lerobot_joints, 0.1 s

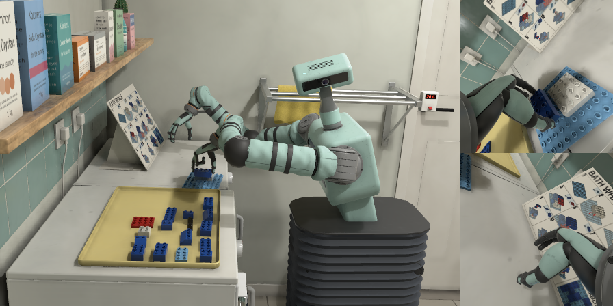R joints 65 48 17 72 98 -129 16, 640 -415 926, -1 0 -100, 86 51 -1, 64, tips 13 1 104, 18 78 105, 3 78 105. L joints 111 28 -73 97 93 -106 119, 538 -87 905, 0 0 -100, -99 13 0, 40, tips 13 -4 105, 13 -74 106, 5 -38 52. Torso joints 127. Base. Camera 497 1695 1527, -3 -95 -30, -100 2 4
{"right_j1.pos": 65.1, "right_j2.pos": 47.8, "right_j3.pos": 16.8, "right_j4.pos": 72.4, "right_j5.pos": 98.4, "right_j6.pos": -128.8, "right_j7.pos": 16.0, "right_grip.pos": 80, "right_thumb_x.pos": 13.0, "right_thumb_y.pos": 0.8, "right_thumb_z.pos": 104.1, "right_index_x.pos": 18.1, "right_index_y.pos": 77.5, "right_index_z.pos": 105.5, "right_middle_x.pos": 3.3, "right_middle_y.pos": 77.6, "right_middle_z.pos": 105.2, "left_j1.pos": 110.7, "left_j2.pos": 28.0, "left_j3.pos": -73.0, "left_j4.pos": 96.6, "left_j5.pos": 92.6, "left_j6.pos": -105.9, "left_j7.pos": 118.8, "left_grip.pos": 49, "left_thumb_x.pos": 13.5, "left_thumb_y.pos": -4.0, "left_thumb_z.pos": 104.9, "left_index_x.pos": 13.1, "left_index_y.pos": -74.5, "left_index_z.pos": 105.8, "left_middle_x.pos": 5.3, "left_middle_y.pos": -38.2, "left_middle_z.pos": 52.4, "t1.pos": 126.8, "forward.pos": 0.0, "left.pos": 0.0, "turn_left.pos": 0.0}

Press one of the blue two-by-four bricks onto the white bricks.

{"right_j1.pos": 65.1, "right_j2.pos": 47.9, "right_j3.pos": 16.9, "right_j4.pos": 72.3, "right_j5.pos": 98.4, "right_j6.pos": -128.8, "right_j7.pos": 16.0, "right_grip.pos": 80, "right_thumb_x.pos": 12.3, "right_thumb_y.pos": 0.3, "right_thumb_z.pos": 103.9, "right_index_x.pos": 18.1, "right_index_y.pos": 77.5, "right_index_z.pos": 105.5, "right_middle_x.pos": 3.3, "right_middle_y.pos": 77.4, "right_middle_z.pos": 105.2, "left_j1.pos": 110.7, "left_j2.pos": 28.0, "left_j3.pos": -72.9, "left_j4.pos": 96.6, "left_j5.pos": 92.6, "left_j6.pos": -105.8, "left_j7.pos": 118.7, "left_grip.pos": 31, "left_thumb_x.pos": 13.9, "left_thumb_y.pos": -23.6, "left_thumb_z.pos": 103.7, "left_index_x.pos": 14.1, "left_index_y.pos": -55.6, "left_index_z.pos": 104.8, "left_middle_x.pos": 5.3, "left_middle_y.pos": -38.2, "left_middle_z.pos": 52.3, "t1.pos": 126.9, "forward.pos": 0.0, "left.pos": 0.1, "turn_left.pos": 0.0}
